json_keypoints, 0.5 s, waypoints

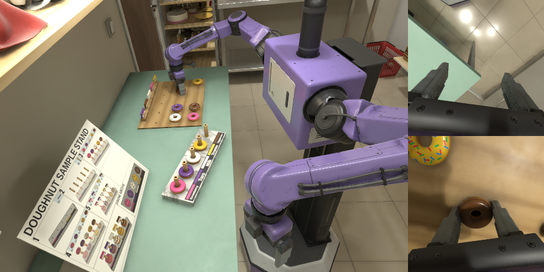R 440 -546 21, 0 0 -100, -19 98 0, 56. L 334 440 171, 0 0 -100, -34 94 0, 94. Base. Camera 472 741 780, -7 -76 -65, -98 18 -10
{"right": {"points": [439.5, -546.4, 141.5, 446.7, -583.3, 21.4, 432.3, -508.9, 21.6]}, "left": {"points": [334.4, 439.6, 290.9, 314.6, 493.4, 171.1, 353.8, 386.4, 170.8]}, "base": [0.0, 0.0, 0.000]}

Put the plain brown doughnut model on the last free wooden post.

{"right": {"points": [437.8, -543.5, 166.5, 445.1, -576.8, 46.5, 432.2, -510.1, 46.4]}, "left": {"points": [334.4, 439.8, 290.8, 314.6, 493.6, 171.0, 353.8, 386.6, 170.7]}, "base": [0.0, 0.1, 0.000]}
